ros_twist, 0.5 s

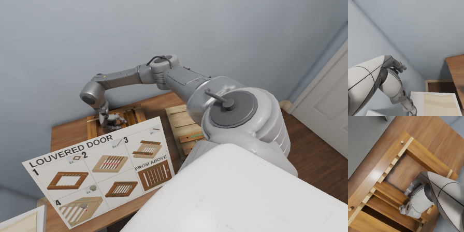R 611 -297 34, -38 -58 -72, 41 60 -69, 17, tips 15 27 134, 17 73 135, 7 48 67, -11 46 60. L 583 306 578, 0 0 -100, -100 0 0, 104, tips 9 10 133, 25 -112 135, 6 -113 135, -11 -113 131. Base. Head -54 50. Camera 102 -62 690, 38 -52 -77, -81 -59 0

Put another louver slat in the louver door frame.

right_twist: {linear: {x: 0.000, y: 0.001, z: 0.005}, angular: {x: 0.00, y: 0.00, z: 0.00}}
right_gripper: {position: 0.018}
right_thumb: {thumb_x: -0.002, thumb_y: -0.025, thumb_z: 0.004}
right_index: {index_x: -0.001, index_y: 0.022, index_z: 0.004}
right_middle: {middle_x: 0.000, middle_y: 0.000, middle_z: 0.000}
right_ring: {ring_x: 0.000, ring_y: 0.000, ring_z: 0.000}
left_twist: {linear: {x: -0.001, y: 0.000, z: 0.000}, angular: {x: 0.00, y: 0.00, z: 0.00}}
left_gripper: {position: 0.104}
left_thumb: {thumb_x: 0.000, thumb_y: 0.000, thumb_z: 0.000}
left_index: {index_x: 0.000, index_y: 0.000, index_z: 0.000}
left_middle: {middle_x: 0.000, middle_y: 0.000, middle_z: 0.000}
left_ring: {ring_x: 0.000, ring_y: 0.000, ring_z: 0.000}
cmd_vel: {linear: {x: 0.000, y: 0.000}, angular: {z: 0.000}}
head: {pan: 0.00, tilt: 0.00}
